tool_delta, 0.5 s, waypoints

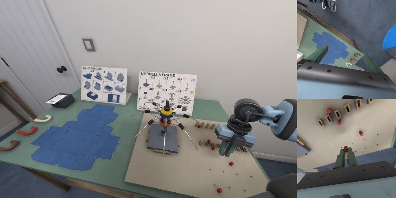R 325 435 210, -11 96 -25, 94 2 -33, 12. L -513 66 79, 0 100 0, -98 0 -21, 110. Base. Head -12 36. Camera 1358, 0 59 81, 100 0 0

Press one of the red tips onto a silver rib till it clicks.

R621468446498518489498 L500499500500500500500 B500500500
